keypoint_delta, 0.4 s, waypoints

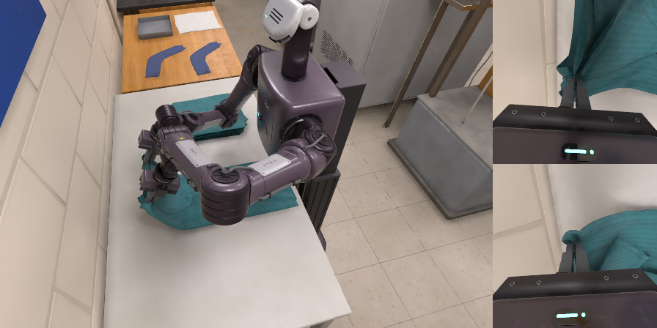R -361 808 702, -50 86 -13, 83 52 21, 4. L -317 808 531, -51 85 -13, 83 52 21, 3. Base. Camera 987, -1 76 65, 100 1 0

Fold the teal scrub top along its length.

R539482510485485497475484495 L539481510474484493484486496 B500500500
